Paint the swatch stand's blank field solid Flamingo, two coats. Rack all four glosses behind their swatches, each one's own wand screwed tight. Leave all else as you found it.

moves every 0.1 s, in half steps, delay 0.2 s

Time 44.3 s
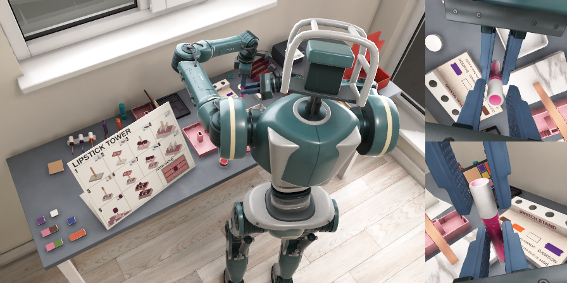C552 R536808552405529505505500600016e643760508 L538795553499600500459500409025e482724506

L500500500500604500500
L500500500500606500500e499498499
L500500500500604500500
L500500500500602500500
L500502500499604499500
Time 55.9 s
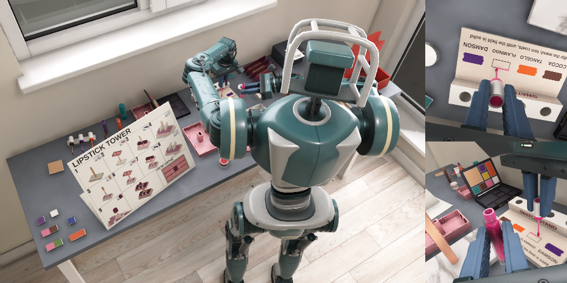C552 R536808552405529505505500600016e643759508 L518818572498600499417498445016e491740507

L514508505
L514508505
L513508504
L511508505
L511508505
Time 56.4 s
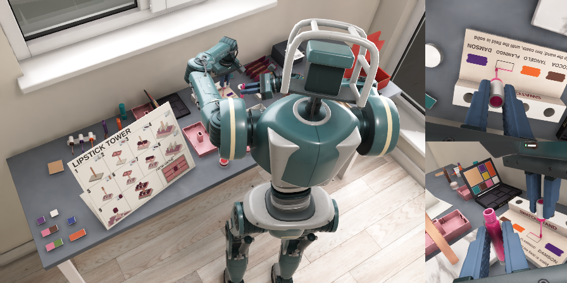C552 R536808552405529505505500600016e643759508 L520818573498600500417498445016e492740508

L513508507
hold
L500508497
L490508490
L487508487
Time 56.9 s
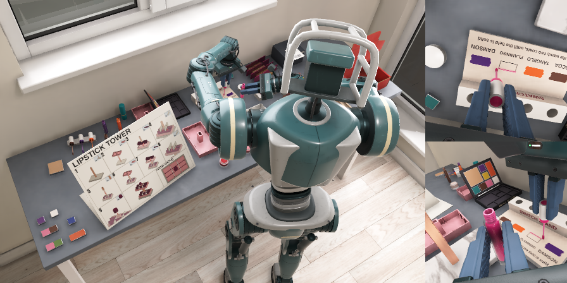C552 R536808552405529505505500600016e643759508 L521818574499600500417499445016e493740508

R500500500 L487508490
L489508492
L489508492
L489508492
L489508492
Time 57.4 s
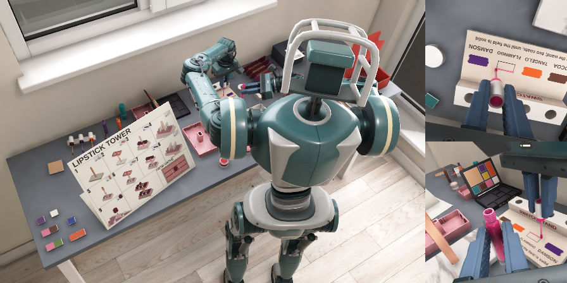C552 R536808552405529505505500600016e643759508 L519818572501600502417502445016e488740507

L489508492
L487508490
L487508490
L487508490
L489508492
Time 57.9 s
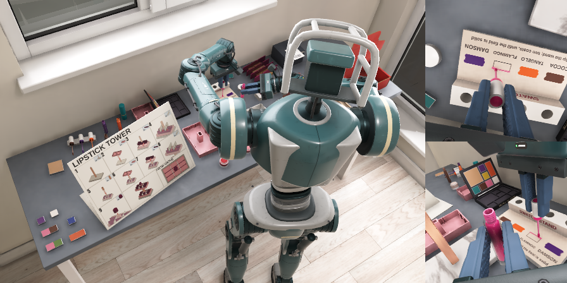C552 R536808552405529505505500600016e643759508 L518818571501600502417502445016e486739506

L489508492
L489508492
L489508492
L489508492
L489508492
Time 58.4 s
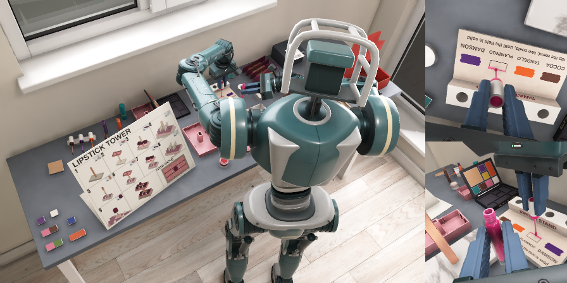C552 R536808552405529505505500600016e643759508 L517818570502600502417502445016e484739505

L487508490
L487508490
L489508492
L489508492
L489508492
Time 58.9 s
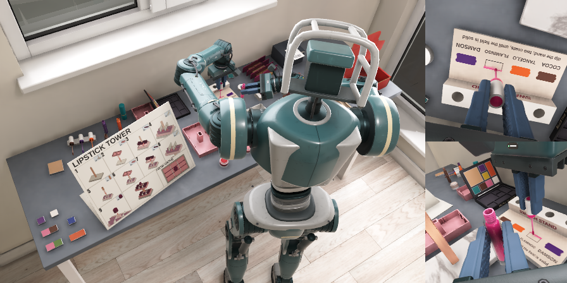C552 R536808552405529505505500600016e643759508 L516818569501600502417502445016e483739505

L489508492
L489508492
L489508492
L489508492
L487508493
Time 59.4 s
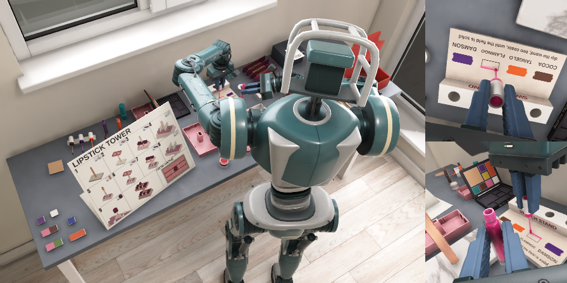C552 R536808552405529505505500600016e643759508 L514818568501600502417502445016e481739504

L487508493
hold
L500508500
L509508506
L513508507
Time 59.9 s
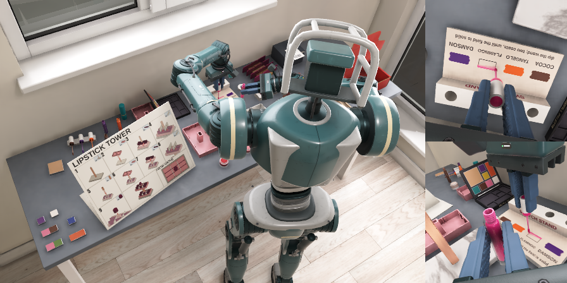C552 R536808552405529505505500600016e643759508 L514818568501600501417501445016e481739504

L513508507
L511508505
L511508505
L511508505
L511508505
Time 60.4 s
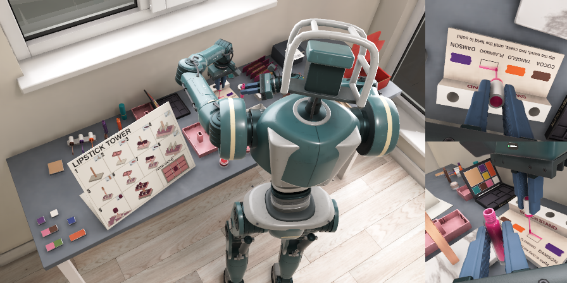C552 R536807552405529505505500600016e643759508 L515818569498600499417498445016e485739506

L511508505
L511508505
L513508504
L513508504
L514508505
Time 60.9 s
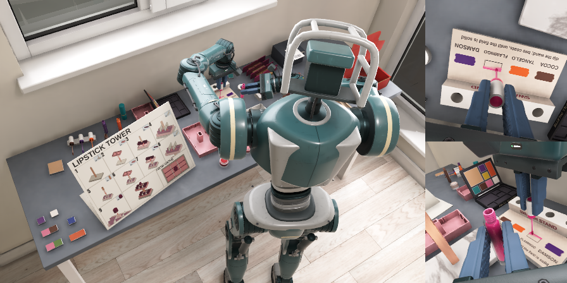C552 R536807552405529505505500600016e643759508 L516818570498600500417498444016e486739506

hold
L511508505
L511508505
hold
hold
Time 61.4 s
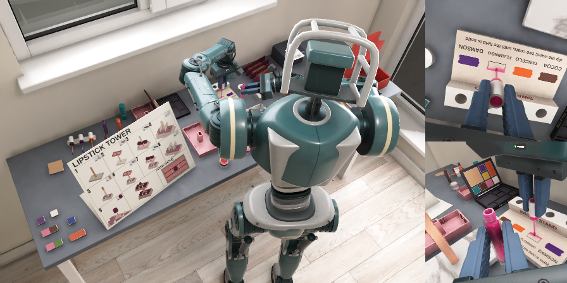C552 R536807552405529505505500600016e643759508 L518818570498600499417498445016e488739507

hold
L509508503
L511508505
L513508504
L513508504
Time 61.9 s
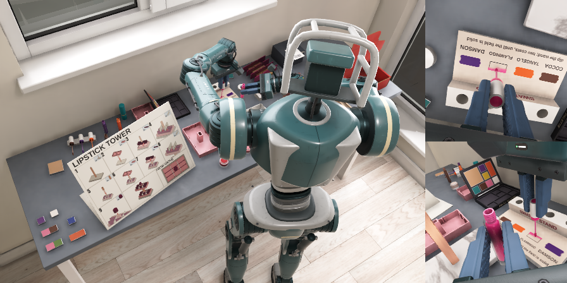C552 R536807552405529505505500600016e643759508 L518818571498600499417498445016e489740507

L513508504
L514508505
hold
L511508505
L511508505
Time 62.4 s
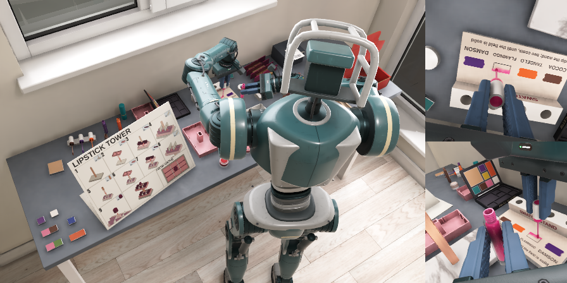C552 R536807552405529505505500600016e643759508 L520818571498600500417498445016e490740507

L514508505
L514508505
L514508505
L511508505
hold
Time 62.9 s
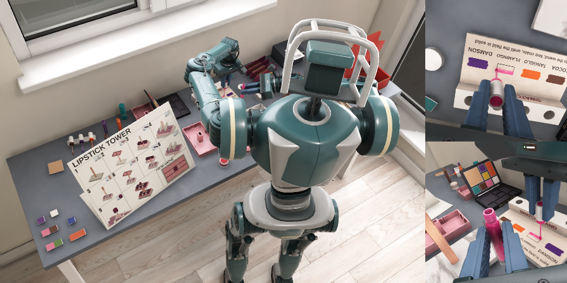C552 R536807552405529505505500600016e643759508 L521818572498600499417498445016e492740508

L500508497
L491508492
L489508489
L489508489
L490508490
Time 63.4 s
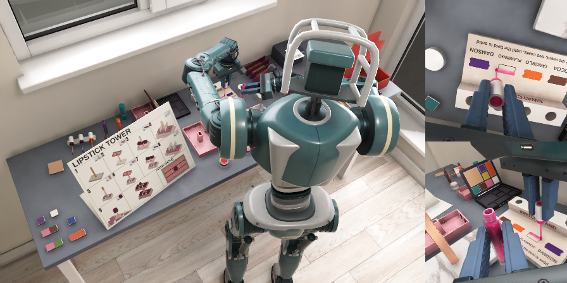C552 R536808552405529505505500600016e643759508 L521818572501600502417502445016e488740507

L490508490
L489508492
L489508492
L489508492
L487508490
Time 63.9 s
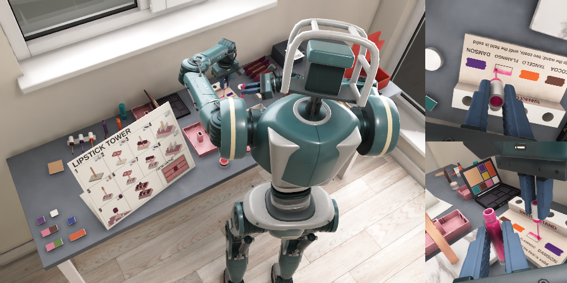C552 R536808552405529505505500600016e643759508 L520818571501600502417502445016e486740506

L487508490
L489508492
L489508492
L489508492
L489508492
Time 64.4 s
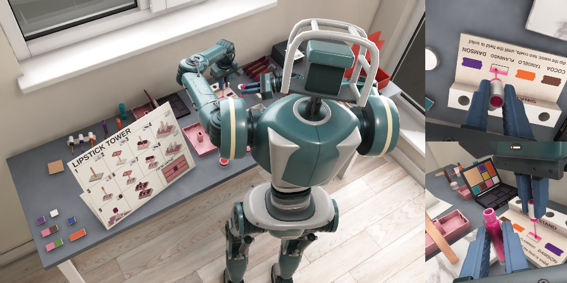C552 R536808552405529505505500600016e643759508 L518818570501600502417502445016e485739505

L489508492
L489508492
L489508492
L487508490
L487508490
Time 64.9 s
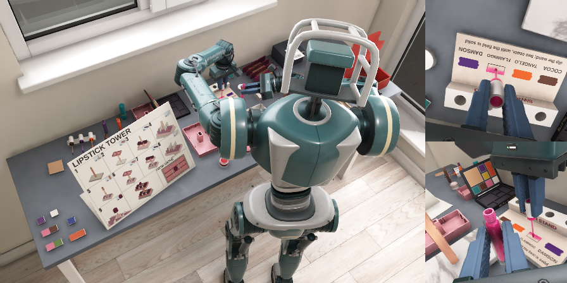C552 R536808552405529505505500600016e643759508 L517818569501600502417502445016e483739505

L487508493
L487508493
L489508492
L489508492
L489508492
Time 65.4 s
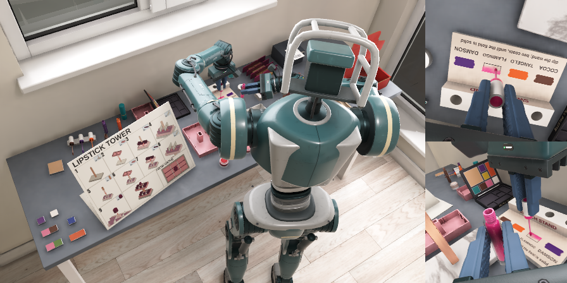C552 R536808552405529505505500600016e643759508 L516818568502600502417502445016e481739504

L489508492
L487508493
L487508493
L487508493
hold
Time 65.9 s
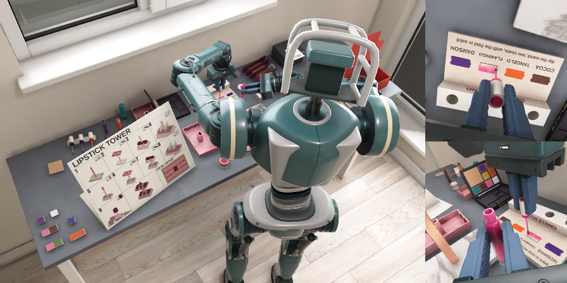C552 R536808552405529505505500600016e643759508 L515818567502600502417502445016e480739503

L500508500
L511508505
L513508507
L513508507
L511508505
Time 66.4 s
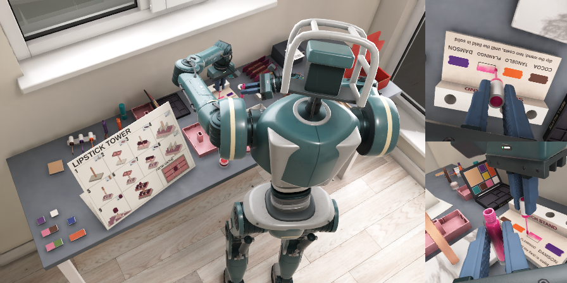C552 R536807552405529505505500600016e643759508 L515818567498600499417498444016e483739505

L511508505
L511508505
L513508507
L511508505
L511508505
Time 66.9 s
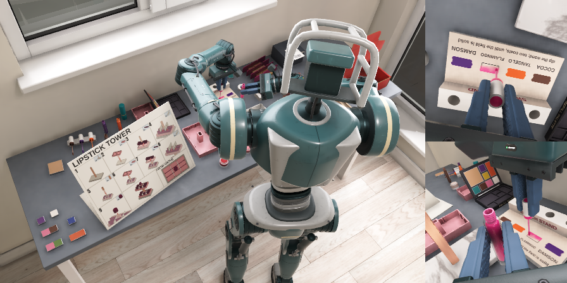C552 R536807552405529505505500600016e643759508 L516818568498600499417498444016e485739505

L513508504
L513508504
L513508504
L511508505
L511508505
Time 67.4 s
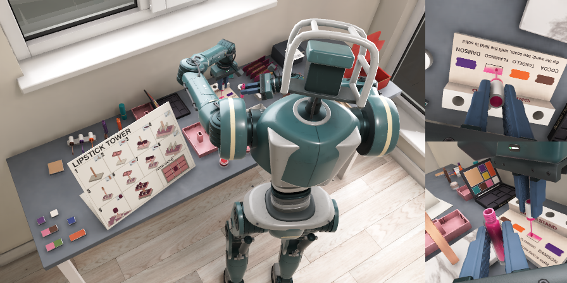C552 R536807552405529505505500600016e643759508 L518818569498600500417498444016e486739506

L513508504
L513508504
L513508504
L511508505
L511508505
